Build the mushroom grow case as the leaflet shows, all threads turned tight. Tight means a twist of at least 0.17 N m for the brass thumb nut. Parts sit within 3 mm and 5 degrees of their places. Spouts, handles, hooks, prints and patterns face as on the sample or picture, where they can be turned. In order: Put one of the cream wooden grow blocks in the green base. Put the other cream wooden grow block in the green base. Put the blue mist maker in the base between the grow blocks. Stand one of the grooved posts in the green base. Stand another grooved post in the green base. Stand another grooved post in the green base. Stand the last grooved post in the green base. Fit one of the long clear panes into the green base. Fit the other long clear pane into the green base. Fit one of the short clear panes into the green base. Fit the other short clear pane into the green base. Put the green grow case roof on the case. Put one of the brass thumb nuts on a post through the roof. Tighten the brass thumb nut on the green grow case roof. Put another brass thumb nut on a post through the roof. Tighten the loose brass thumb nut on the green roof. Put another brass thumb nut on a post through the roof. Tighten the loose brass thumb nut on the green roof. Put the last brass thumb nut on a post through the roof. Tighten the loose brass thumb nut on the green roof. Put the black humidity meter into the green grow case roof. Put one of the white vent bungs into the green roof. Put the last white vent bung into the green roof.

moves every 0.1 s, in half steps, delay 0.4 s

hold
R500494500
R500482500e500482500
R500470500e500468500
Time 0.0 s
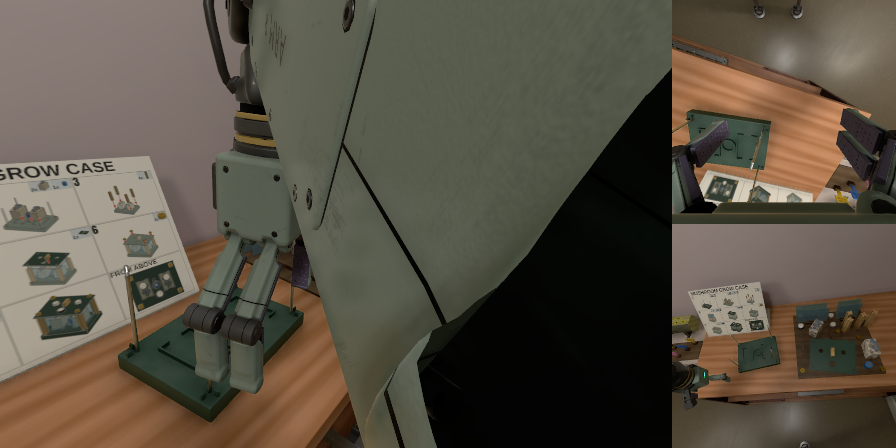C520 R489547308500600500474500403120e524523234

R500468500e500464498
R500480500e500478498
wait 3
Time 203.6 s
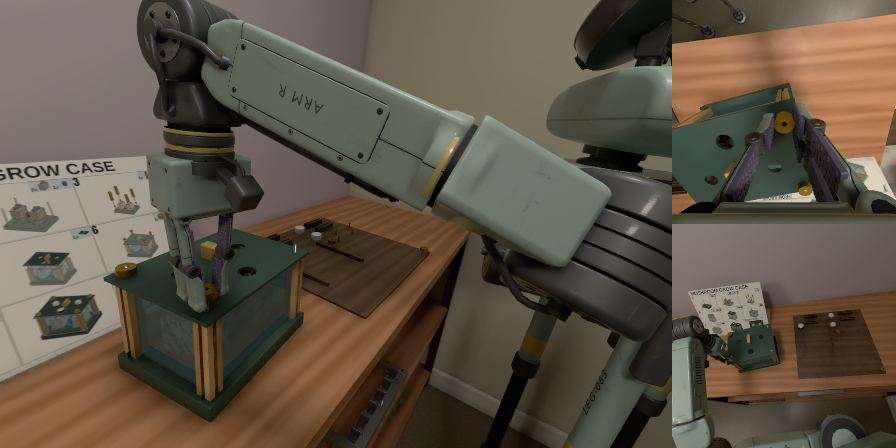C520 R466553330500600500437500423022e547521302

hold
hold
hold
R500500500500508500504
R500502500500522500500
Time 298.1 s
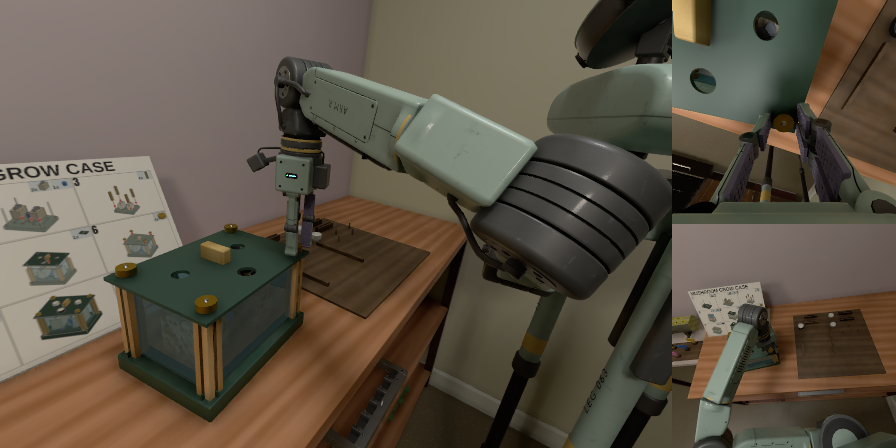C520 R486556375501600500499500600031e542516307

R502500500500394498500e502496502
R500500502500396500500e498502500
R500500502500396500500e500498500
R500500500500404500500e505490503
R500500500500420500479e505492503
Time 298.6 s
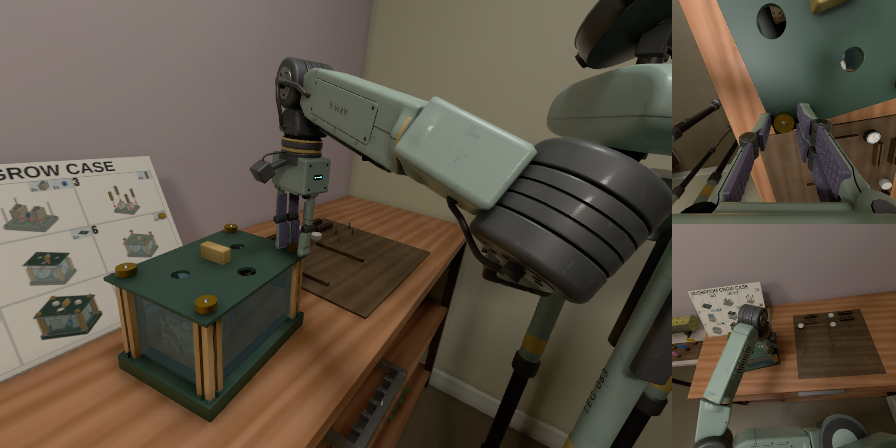C520 R487556375500600501421500562031e542517307

R500500500500446500500
R498500500500472500500
hold
R500498500500498500500
hold
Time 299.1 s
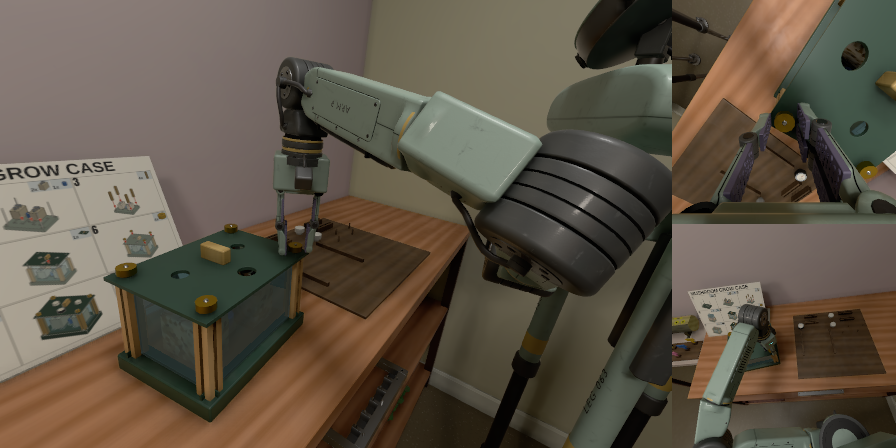C520 R487556376500600500402500478030e543516307

hold
hold
hold
hold
hold
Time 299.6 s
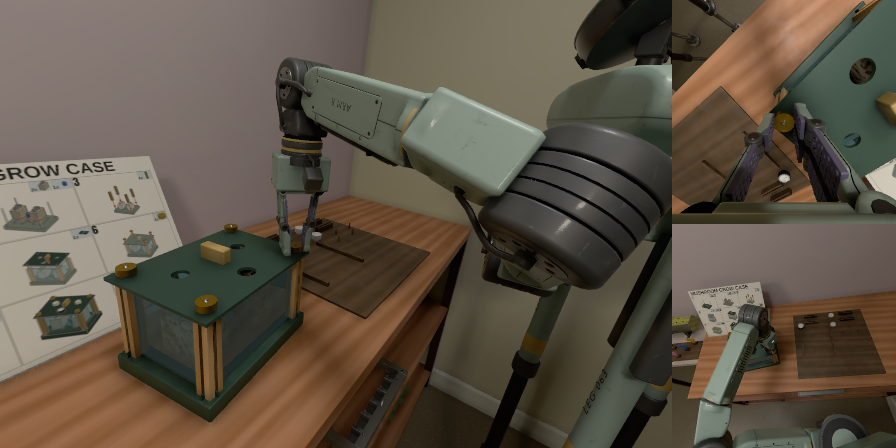C520 R486557376500600500406500466022e543515308

R500496500500510500500
R500496500500524500500
R500496500500552500500e483528496
R500496500500578500500
R500496500500594500500
R500496500500602500500e487522497
R500496498500604500500e496508499
R500496498500604500500e500498500
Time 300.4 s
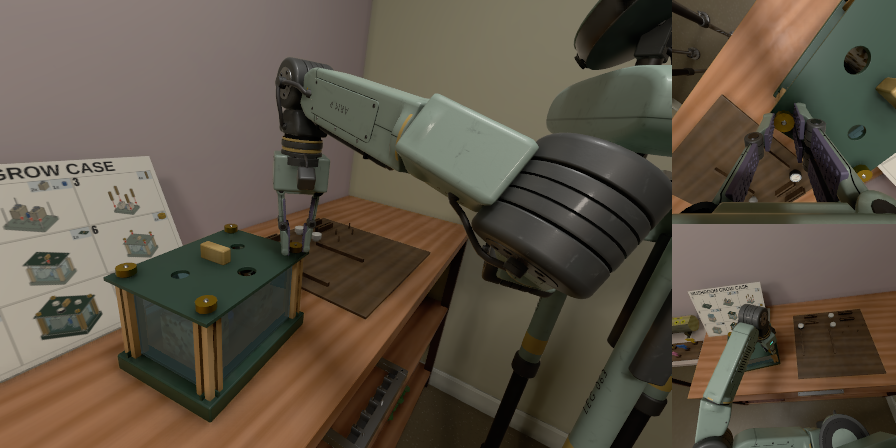C520 R486557376500600500400500493022e540520307

R500496498500606500500e504494499
R498496498500604500500e500498500
R498496498500604500500e502494502
R498496498500604500500e502498500
R498496498500606502500e504496499
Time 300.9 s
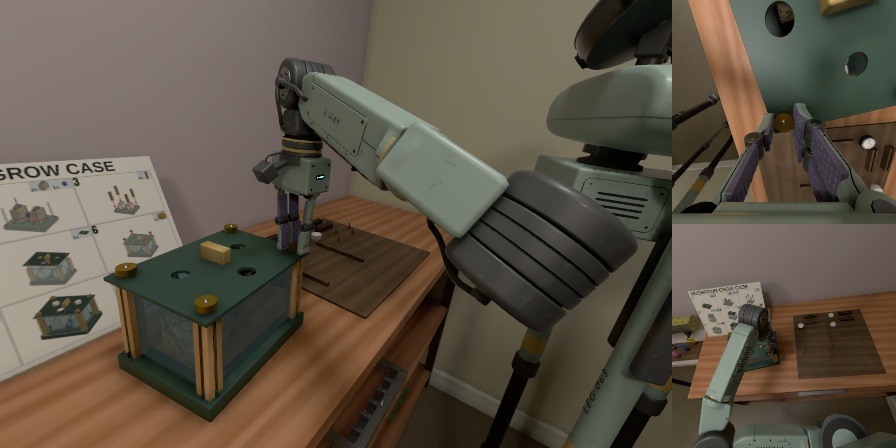C520 R487557375500600500436500577022e538523307

R498496500500604502500e498502500
R496496501502606502500e498502500
R496496501502604500500e500496502
R496496501502602502500e500500500
R496496501502604502500e502498500
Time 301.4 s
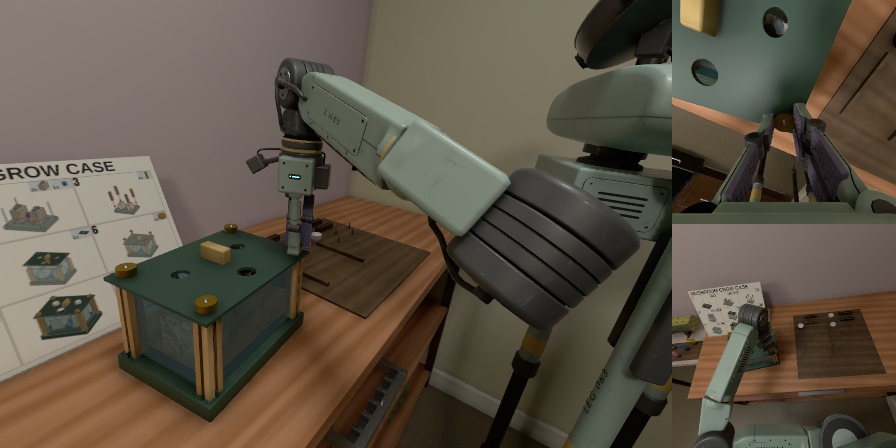C520 R487557375500600500528500596022e538523307

R497496503502606502500e500498500
R497496503502604502500e500496502
R498496502502604502500e496506501
R498496502502604500500e498504500
R498496502502604500500e500496502
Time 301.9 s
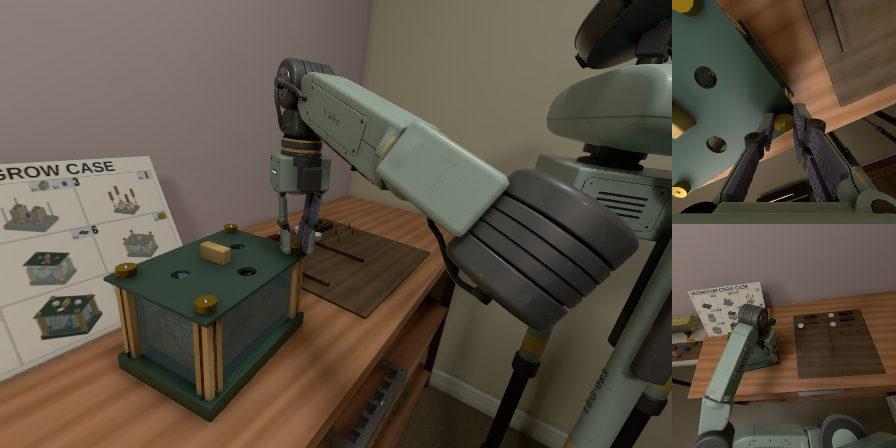C520 R486557375501600500595500531022e538523307

R498496502502604502500e498502500
R498496502500608502500e502494502
R500500500500462500500e500498502
hold
hold
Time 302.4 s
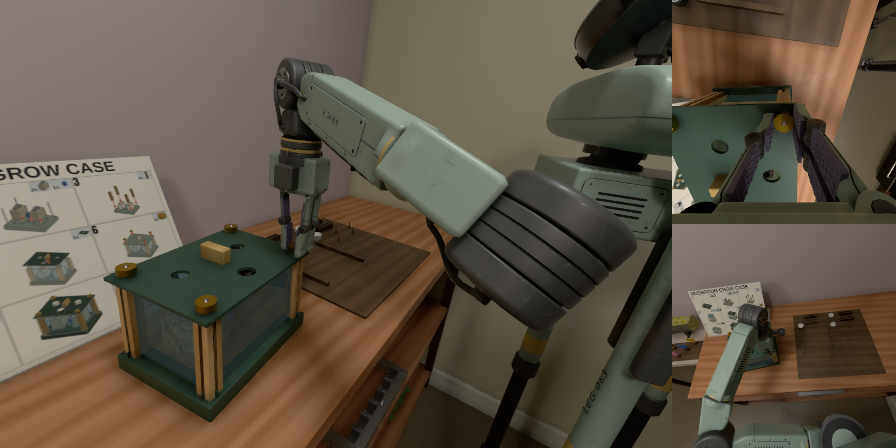C520 R486557375501600500580500440022e538523307

hold
hold
R500500500500498498512
hold
hold
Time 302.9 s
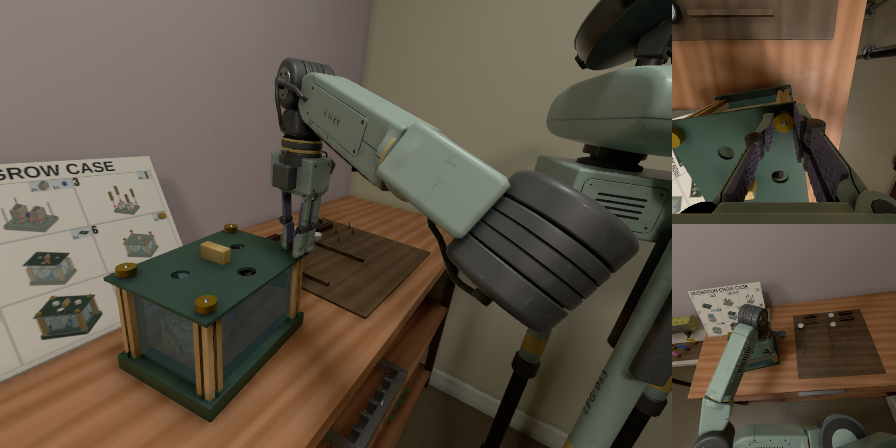C520 R486557375500600500584500445022e538523307

R500500500500498500500
hold
hold
hold
hold
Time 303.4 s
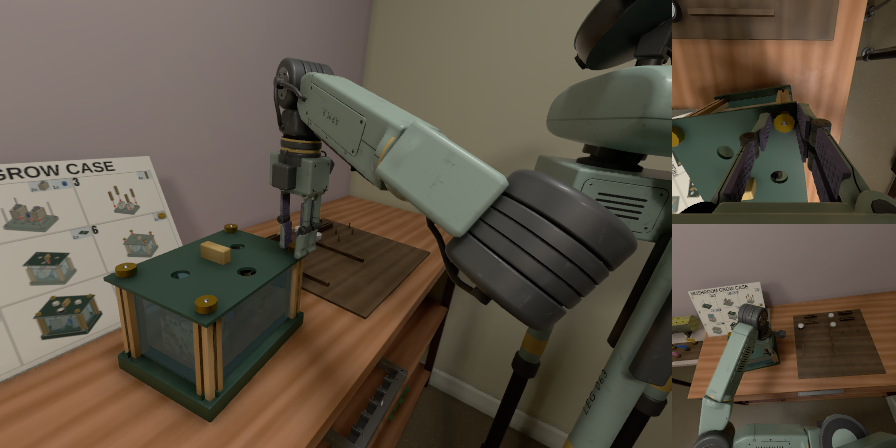C520 R486557375501600500584499446034e538523307

hold
hold
R500502500
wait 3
R500482500
R498462502
R497448515500498500500
R493444534500494500520
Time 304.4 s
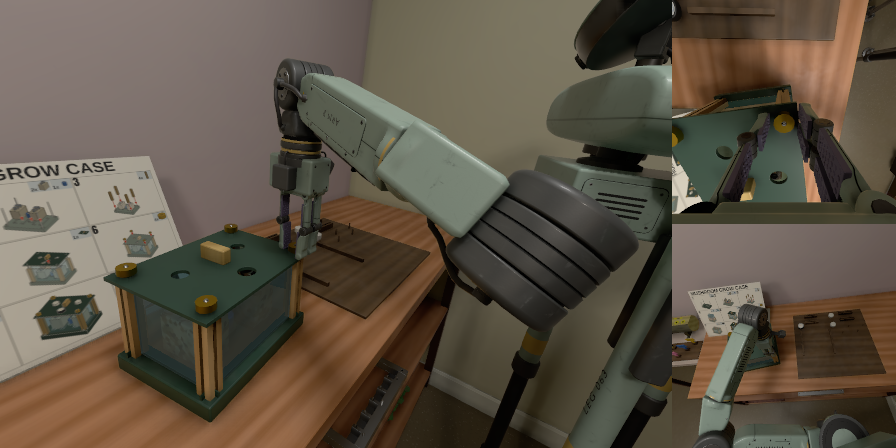C520 R486557375501600500584500446034e538523307

R489454562500482500500
R484470584498470500500
R477490597498458500500
R472512596500452500500e445488567
R467532593500450500500e442504564
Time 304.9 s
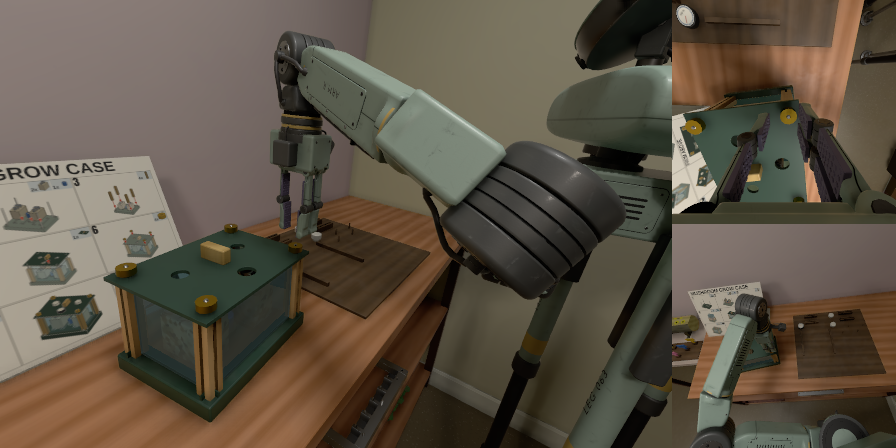C520 R486547379501600501585500448034e536517311

R466546585500452502500e444518560
R465552582500450502500e445528557
R462558580502450502500e452524560
R462564578500450502500e462516560
R463566574500450502500e464520559
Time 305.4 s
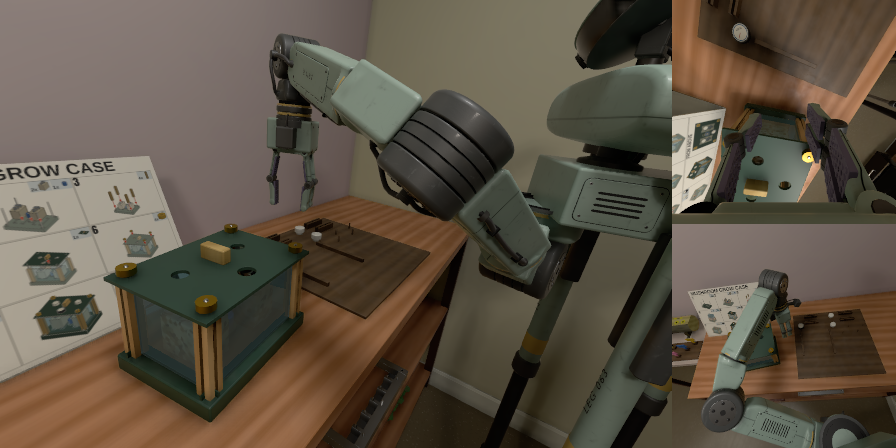C520 R479546403501600499599499484054e523510329

R466570569500454502500e459544554
R469576564502460502500e460552550
R473580553502472502500e468546540
R480574537500484502500
R489560523
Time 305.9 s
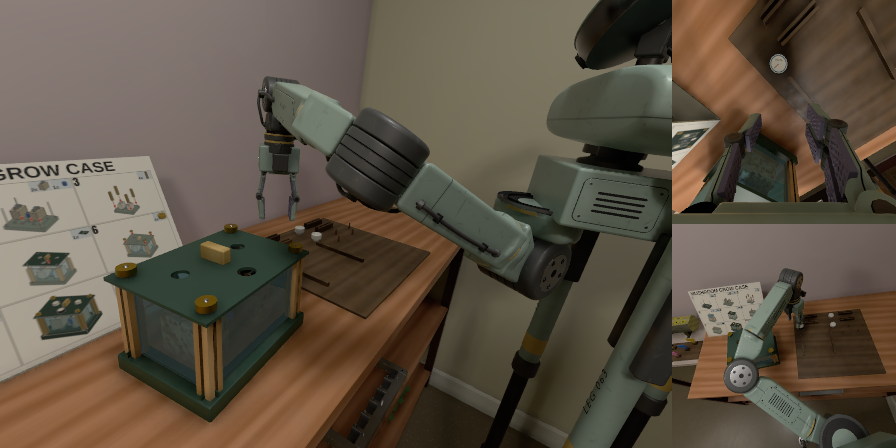C520 R469561424501600499596499530054e511515346

R496542509
R498522500
hold
hold
hold
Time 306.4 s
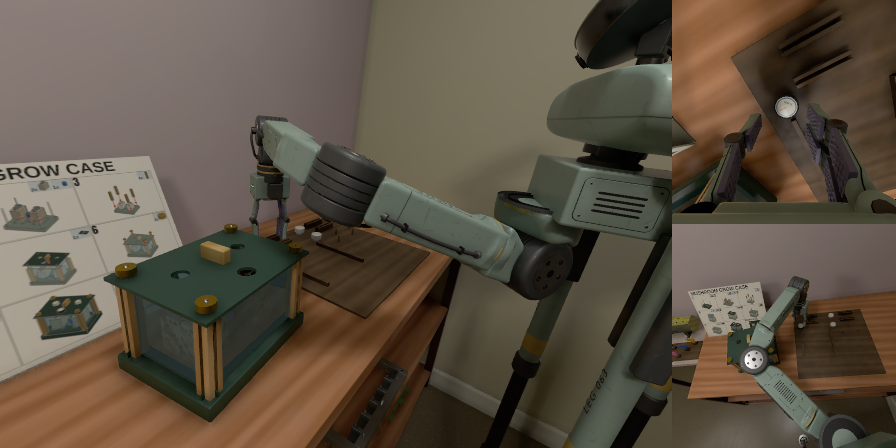C520 R463581437501600499586500550054e503527357

R504510501500502500500
R509522502
R506530501500502500500
R504532499
R500528500
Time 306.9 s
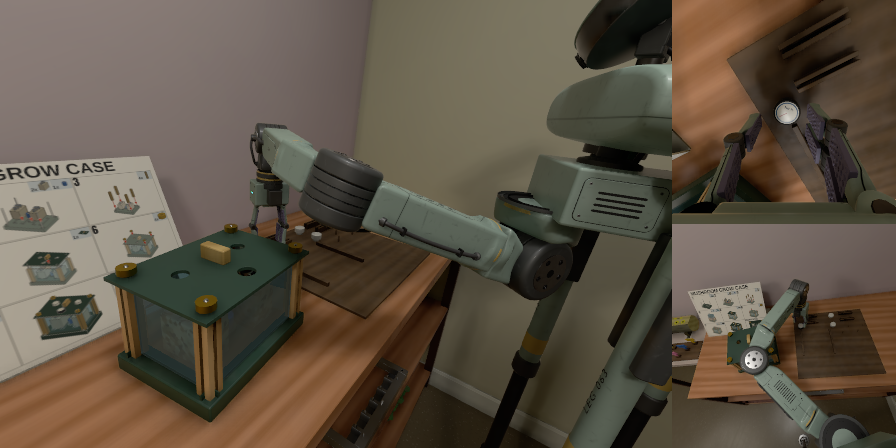C520 R463583437500600500587500550054e502528356

R500522502
hold
hold
R500500500
hold
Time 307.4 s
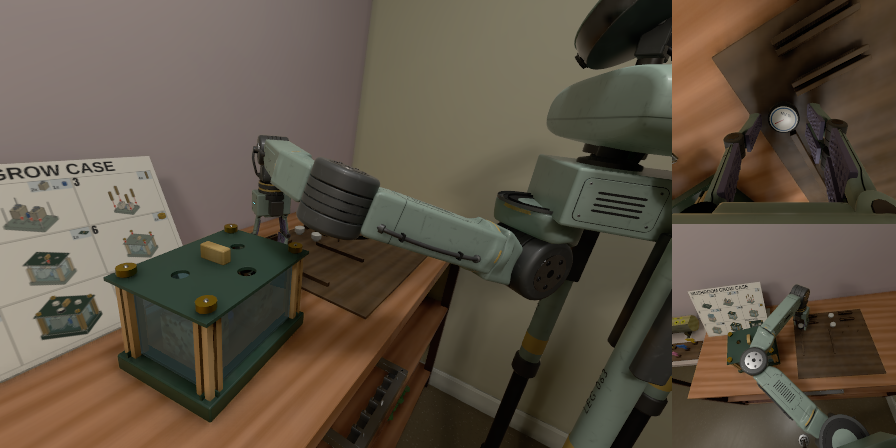C520 R464590437500600500587500549054e502531355

R500500500500500500474
hold
hold
hold
hold
hold
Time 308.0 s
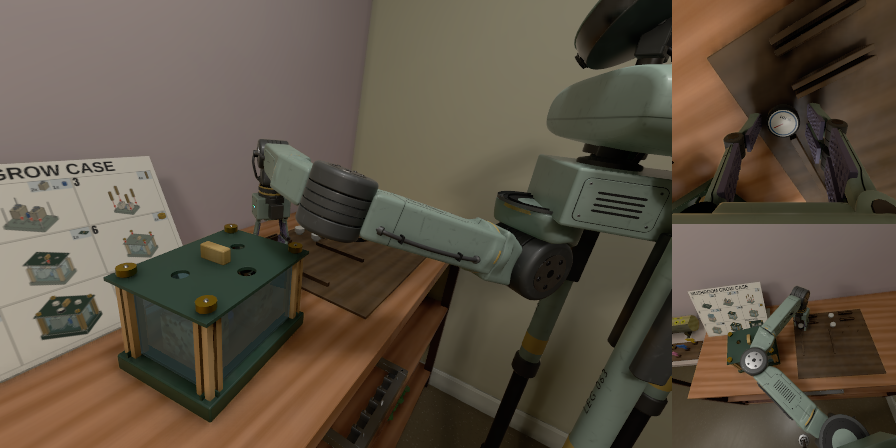C520 R464592437500600500587500549053e501531355

hold
hold
hold
hold
R502482498
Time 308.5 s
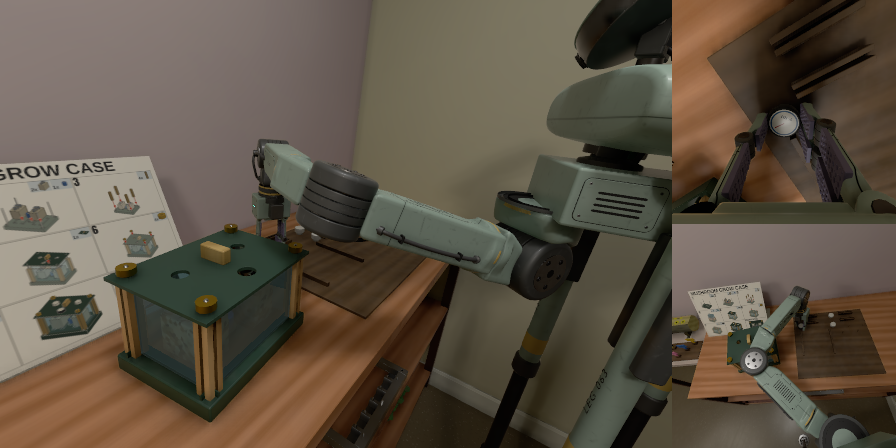C520 R464592437500600500587500549037e502531355

R503462493
R504444481500504500500
R507436468502512500500
R510434455500522500500
R512436450500532500500
R513440448500544498500
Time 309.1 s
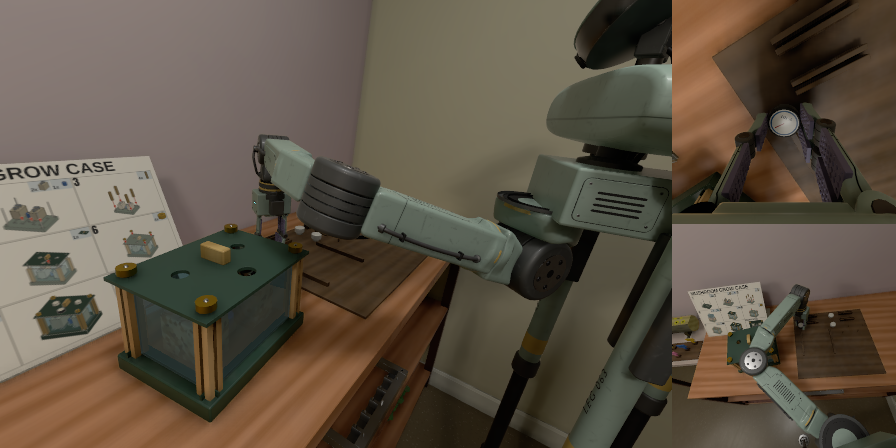C520 R464586436500600500587500549037e503528354

R513442446500554498500
R512444444500558500500
R514442442500560500500
R514444444500560498500
R514444444498560498500
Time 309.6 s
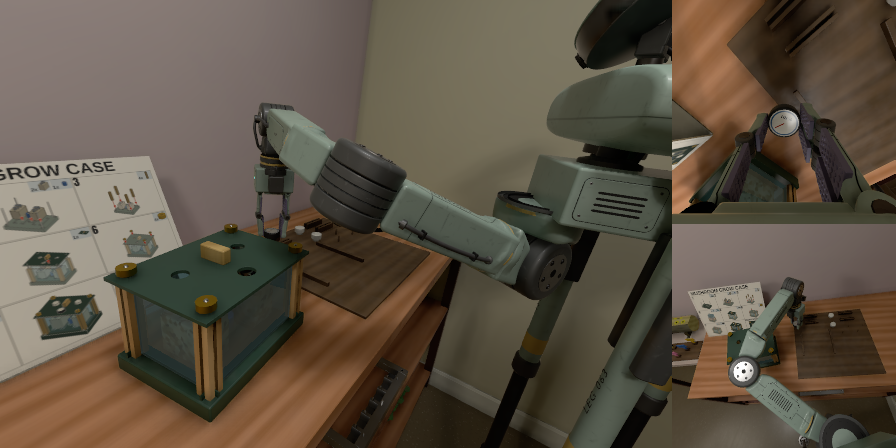C520 R467569424500600501598500521037e509523343

R514446442498560500500
R511448440500560500500
R510450436500562500500e531480466
R510454436500560498500e534478468
R510456434500558498500e536480467
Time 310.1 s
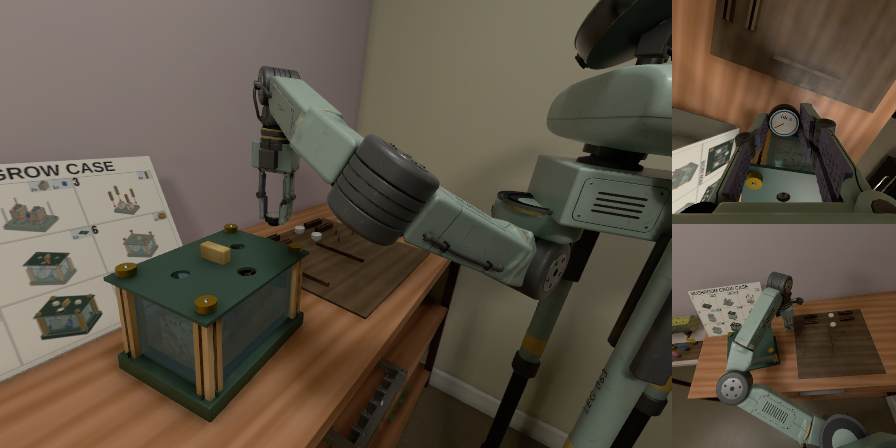C520 R471554408500600501594500466037e515521333

R505462429500560500500e537484465
R504470425500560500500e539484465
R501480422500562500500e539490463
R497494421500560500500e539494463
R493508422500556500500e535504464
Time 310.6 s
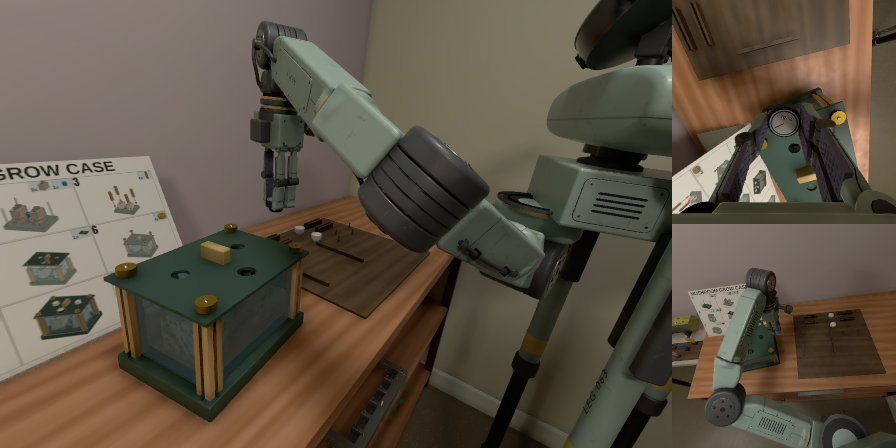C520 R474541391501600501561500421037e524517323

R489520423498550500500e533512464
R488530427498540500500e534508468
R490540435498528500500e530514469
R492546444500518500500e522524471
R494546462e511528477
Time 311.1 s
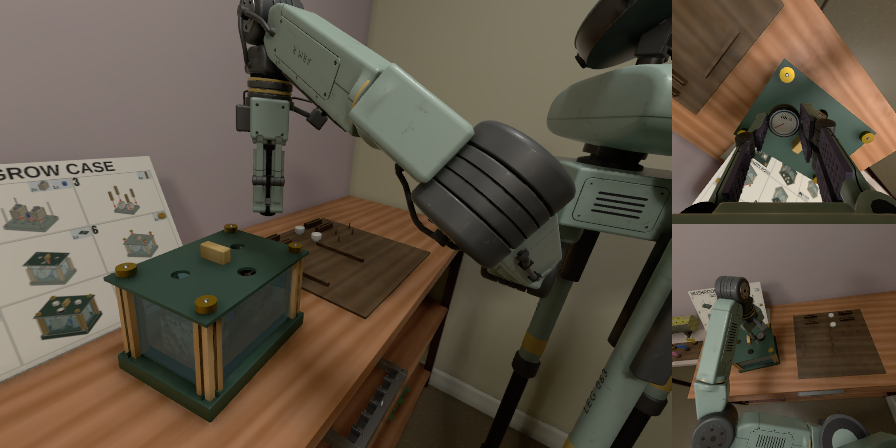C520 R474538371501600501516501401037e533516315

R496534482
R499520496
hold
R500500500
hold
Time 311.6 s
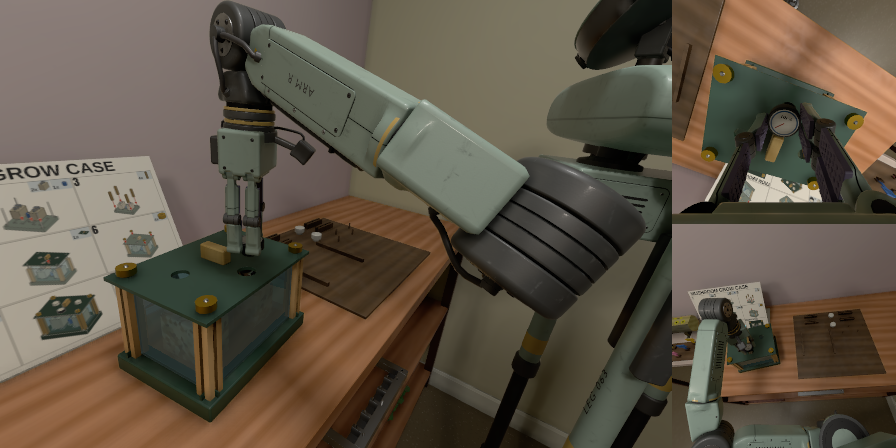C520 R472549355501600501492501400037e539523306

R500500500
R498508500498500502500
R496518501
R498520500
R500514500
R500512500
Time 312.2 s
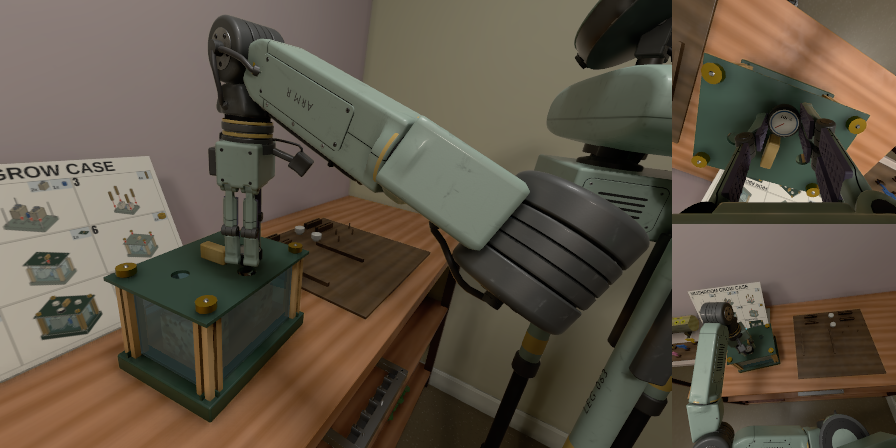C520 R472551355501600501493501400037e539523306

R500514500
R500518500e505500497
R500522500e509496496
R500524500e510492498
R500526500e510492498
